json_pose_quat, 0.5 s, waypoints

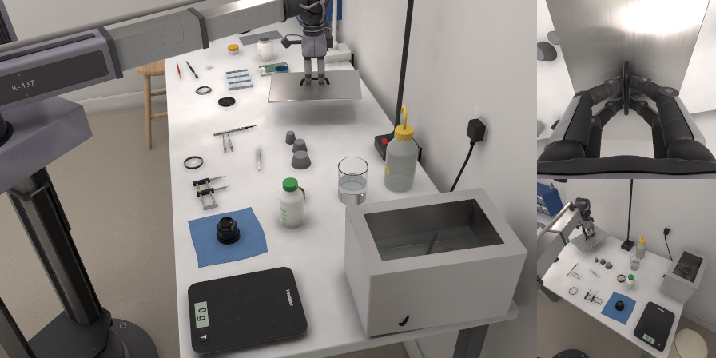R 442 784 116, 0 0 -100, -54 84 0, 0, tips 19 -5 144, 18 4 144, -18 4 144, -18 -5 144. Camera 1166 -395 854, -49 62 -62, 82 57 -7
{"arm": {"position": [0.442, 0.784, 0.116], "rotation": [0.001, -0.280, 0.960, 0.001], "gripper": 0.000, "thumb": [0.019, -0.005, 0.144], "index": [0.018, 0.004, 0.144], "middle": [-0.018, 0.004, 0.144], "ring": [-0.018, -0.005, 0.144]}}

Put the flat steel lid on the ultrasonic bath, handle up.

{"arm": {"position": [0.442, 0.783, 0.173], "thumb": [0.019, -0.003, 0.143], "index": [0.018, 0.000, 0.142], "middle": [-0.018, 0.001, 0.142], "ring": [-0.018, -0.002, 0.143]}}
